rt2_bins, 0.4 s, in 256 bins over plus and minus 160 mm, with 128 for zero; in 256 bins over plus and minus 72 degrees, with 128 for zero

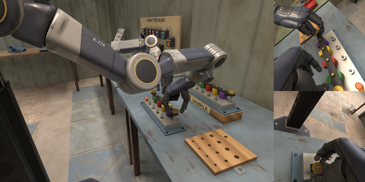R 502 -123 84, 0 0 -100, -86 50 0, 28, tips 15 25 124, 24 69 125, 6 68 125, -10 40 66, -21 39 60. L 524 51 95, 0 0 -100, -8 100 0, 16, tips 15 -25 124, 15 -67 125, 6 -44 74, -10 -41 66, -21 -39 59. Base. Camera 192 -609 425, 28 87 -41, 94 -32 -5

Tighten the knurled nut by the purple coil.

0 128 128 128 128 128 128 179 128 128 128 128 128 128 128 128 128 128 128 128 128 128 128 130 129 127 128 128 128 214 128 128 128 128 128 128 128 128 128 128 128 128 128 128 128 128 128 128
